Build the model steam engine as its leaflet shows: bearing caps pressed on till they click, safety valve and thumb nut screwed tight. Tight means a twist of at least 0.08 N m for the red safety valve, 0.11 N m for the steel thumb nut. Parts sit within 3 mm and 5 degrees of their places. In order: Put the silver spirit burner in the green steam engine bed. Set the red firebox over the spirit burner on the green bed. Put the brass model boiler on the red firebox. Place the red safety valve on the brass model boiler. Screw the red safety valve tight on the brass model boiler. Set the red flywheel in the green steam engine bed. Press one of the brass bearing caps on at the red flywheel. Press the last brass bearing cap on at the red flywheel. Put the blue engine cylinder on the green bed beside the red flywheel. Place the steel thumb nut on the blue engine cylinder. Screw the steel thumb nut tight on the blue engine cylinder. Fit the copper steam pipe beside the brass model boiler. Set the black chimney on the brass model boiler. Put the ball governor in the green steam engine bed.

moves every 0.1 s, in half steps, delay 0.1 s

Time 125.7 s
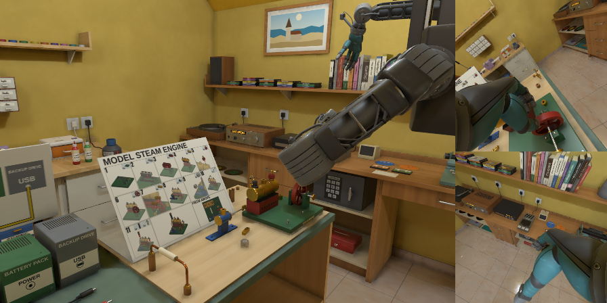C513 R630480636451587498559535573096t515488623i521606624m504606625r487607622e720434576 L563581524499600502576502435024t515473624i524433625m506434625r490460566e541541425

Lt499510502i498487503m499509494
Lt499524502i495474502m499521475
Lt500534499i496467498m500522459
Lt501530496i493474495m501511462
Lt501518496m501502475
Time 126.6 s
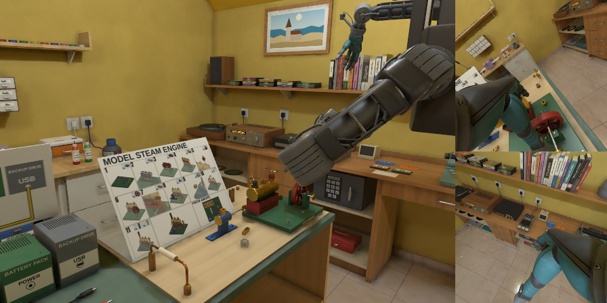C513 R630480636451587498559535573096t515488623i521606624m504606625r487607622e720434576 L563581524499600502576502435071t515512623i515395624m506457575r490460566e541541425

L487494503498514498500t500484501
L478490506500524498500t500486501i500515501
L474488507501532496500t500487500i500514500
L472488506499536496500t500493500i500514500
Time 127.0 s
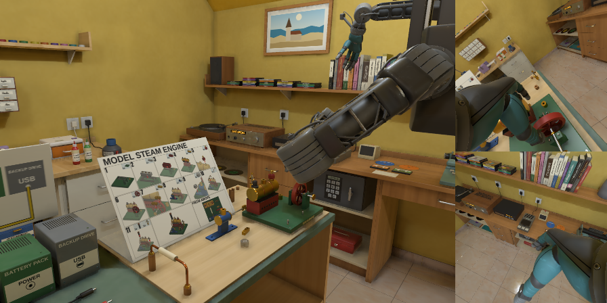C513 R630480636451587498559535573096t515488623i521606624m504606625r487607622e720434576 L560579524500600501567501426047t515495624i515409625m506457575r490460566e538536421

L470486508499536496500t500494500i500506500
L472484508499536496500t500496500i500505500
L472484508499538496500
L472486508501538496500t500497500
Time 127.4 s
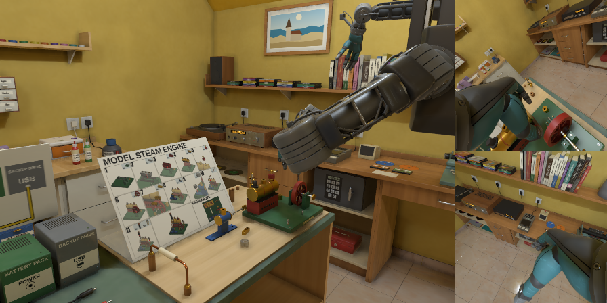C513 R630480636451587498559535573096t515488623i521606624m504606625r487607622e720434576 L554576526503600500545498411034t515487624i515420625m506457575r490460566e535529417

L470486508501536494500i500503500m500500499
L472486508499536494500t501489499i501512499m500500497r500499498e487468495
L470484508499538496500t500495500i500505500m500500499r500499500
L472486508499538496500t499501500i499497500r500500501
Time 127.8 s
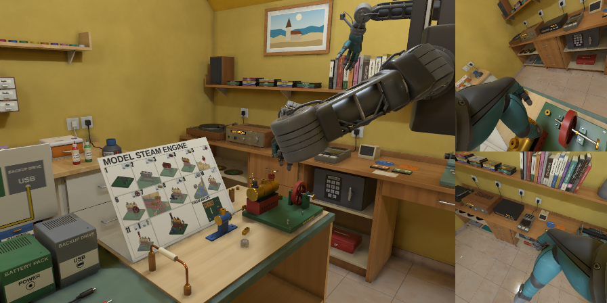C513 R630480636451587498559535573096t515488623i521606624m504606625r487607622e720434576 L548573528507600498519497402023t516481624i516428625m506457573r490460565e533523416

L472486508501536496500
L472486508501536496500
L472486508499538496500m500500501
L471486510499538496500
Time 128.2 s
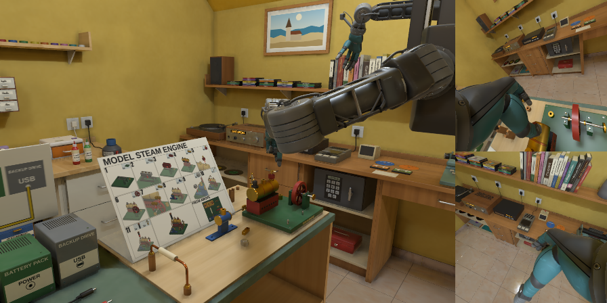C513 R630480636451587498559535573096t515488623i521606624m504606625r487607622e720434576 L542570530509600496492497400029t515484624i515422625m506457574r490460566e531521419

L471486510499538496500
L472486508499536496500
L472486508499536496500
L474486509499538496500
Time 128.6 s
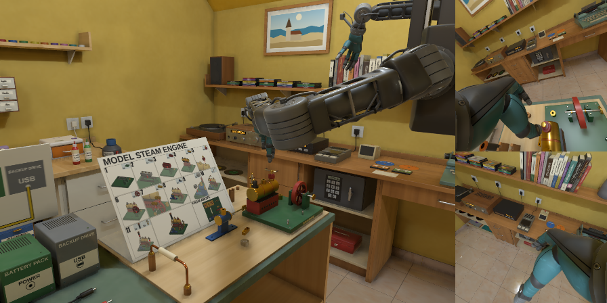C513 R630480636451587498559535573096t515488623i521606624m504606625r487607622e720434576 L536567532510599493466497406030t515484624i515422625m506457574r490460566e530521426

L472486508499538496500
L472490508499538496500
L472496508499536496500
L474512509499536496500
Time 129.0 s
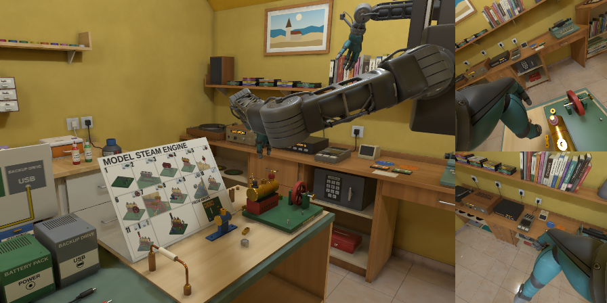C513 R630480636451587498559535573096t515488623i521606624m504606625r487607622e720434576 L530565534511599490441498419030t515484624i515422625m506457574r490460566e529521436

L474530509498538498500
L476558507498534498500
L480586506498528498500e514518550
L487604503500518498500e515524544
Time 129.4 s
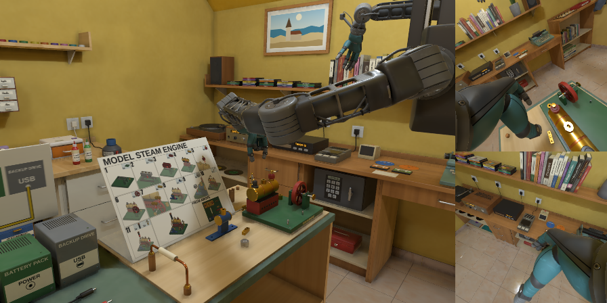C513 R630480636451587498559535573096t515488623i521606624m504606625r487607622e720434576 L525573535511598486423500437030t515484624i515422625m506457574r490460566e531524448

L494606501500510500500
L498600500
L498588500500502502500
L498566500
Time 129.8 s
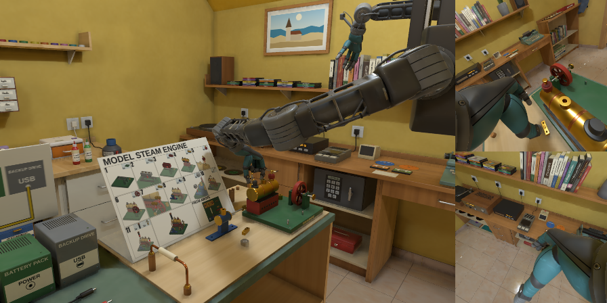C513 R630480636451587498559535573096t515488623i521606624m504606625r487607622e720434576 L524595536511598486418501442030t515484624i515422625m506457574r490460566e535530455

L500546500
L500526500
hold
hold
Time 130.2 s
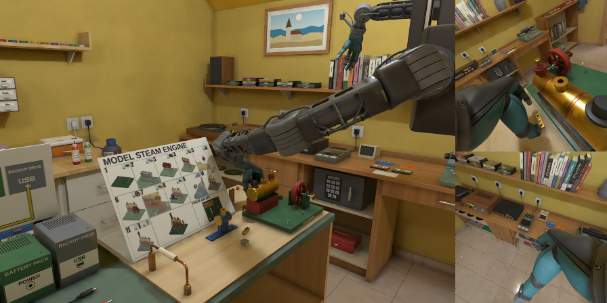C513 R630480636451587498559535573096t515488623i521606624m504606625r487607622e720434576 L523604536511598486418500442030t515484624i515422625m506457574r490460566e537533457

hold
hold
L500514498505500503500
L503530496511500506500
L505538495509500506500
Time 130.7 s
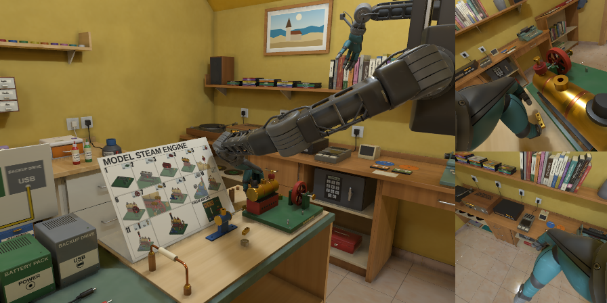C513 R630480636451587498559535573096t515488623i521606624m504606625r487607622e720434576 L523606536509599488418500442030t515484624i515422625m506457574r490460566e538534455

L502536498
L500532500502500502500
L500526500
hold
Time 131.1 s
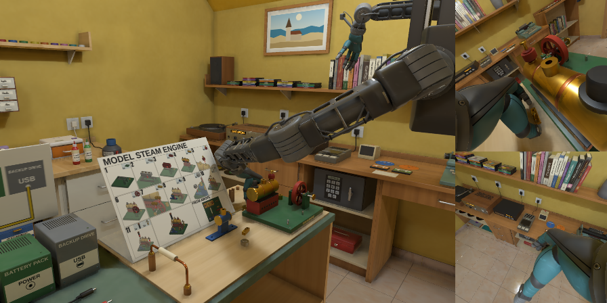C513 R630480636451587498559535573096t515488623i521606624m504606625r487607622e720434576 L524613535506599491418500442030t515484624i515422625m506457574r490460566e539537456

L500504500
hold
hold
Lt500495500i500505500
hold
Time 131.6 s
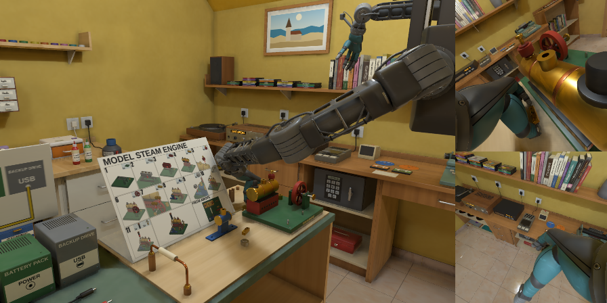C513 R630480636451587498559535573096t515488623i521606624m504606625r487607622e720434576 L524614535506599491418500442029t515484624i515423625m506457574r490460566e540537456

Lt500495500
Lt500496500i500504500
Lt500496500i500504500
Lt500496500i500504500
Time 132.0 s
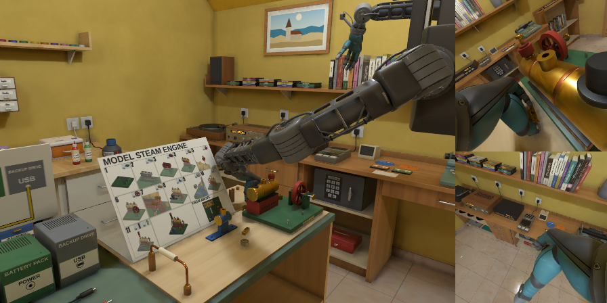C513 R630480636451587498559535573096t515488623i521606624m504606625r487607622e720434576 L524614535506599491418500442021t515478624i515428625m506457574r490460566e539537456

Lt500496500i500504500
Lt500497500i500502500
Lt501491498i501509498m500499498r500500498
L500498500t501484496i502516496m500500497r500500497
L500478500t502482495i503518495m500500497
L500452500t501481495i502519495m500500497r500500497e482480480
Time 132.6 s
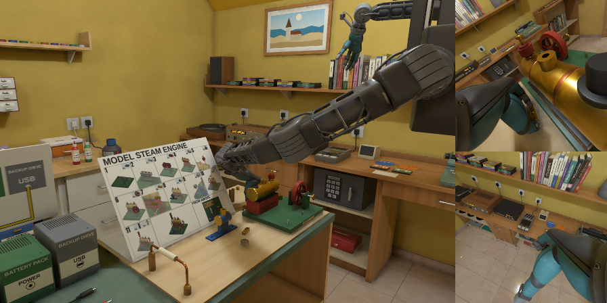C513 R630480636451587498559535573096t515488623i521606624m504606625r487607622e720434576 L524612535506599491418500442017t515475624i515430625m506457572r490460564e539536455

L498426500i502519495m500500497r500500497e475470472
L500412500m500500497e475468472
L500404500t502482495m500500497r500500497e477468475
L500402502e480468479
